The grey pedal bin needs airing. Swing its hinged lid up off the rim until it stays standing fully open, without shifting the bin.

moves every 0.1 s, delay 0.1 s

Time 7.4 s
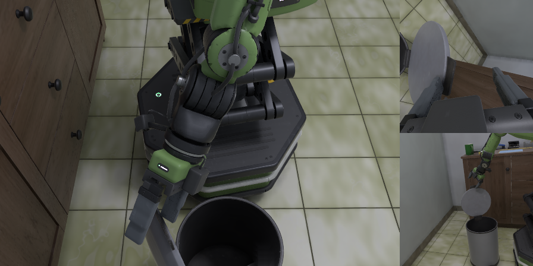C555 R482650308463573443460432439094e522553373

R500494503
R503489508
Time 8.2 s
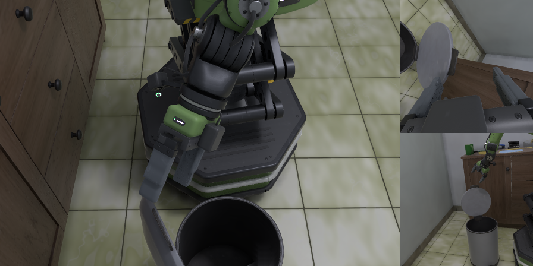C555 R490635320463573442460432439094e528536382

R503492506
hold
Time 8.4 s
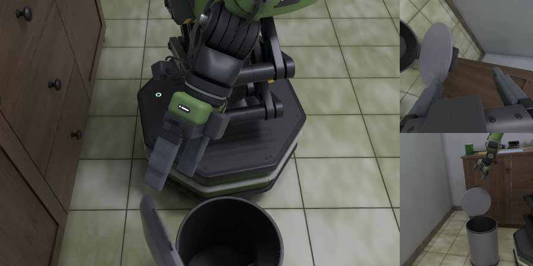C555 R490633321463573443460432439094e529534383

hold
hold
hold
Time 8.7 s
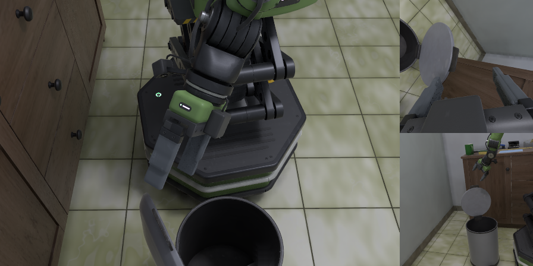C555 R491633322463573443460432439094e529534383

hold
R500499501
hold
R500498501
R500498501
hold
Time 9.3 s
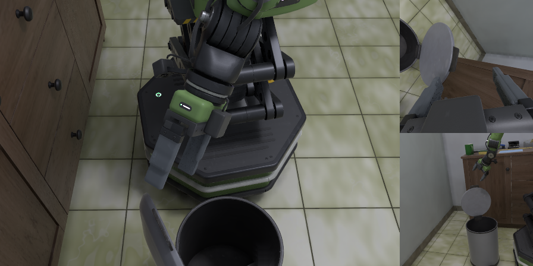C555 R491633322463573443460432439094e529534383

hold
hold
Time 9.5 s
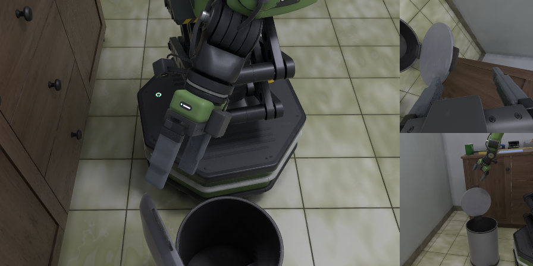C555 R491633322463573443460432439094e529534384

hold
hold
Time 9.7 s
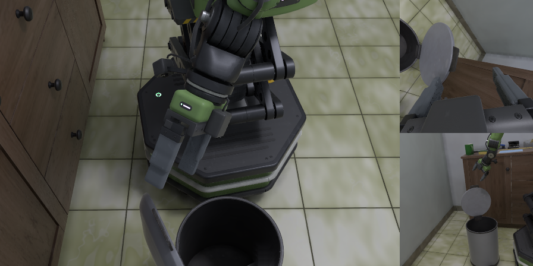C555 R491633322463573443460432439094e529534384

hold
hold
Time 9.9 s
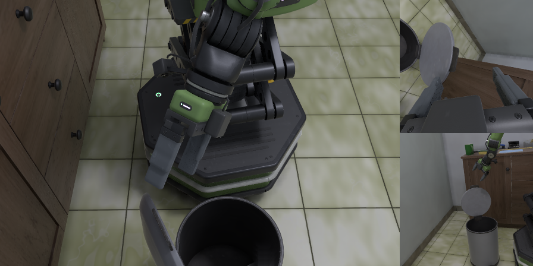C555 R491633322463573443460432439094e529534384

done
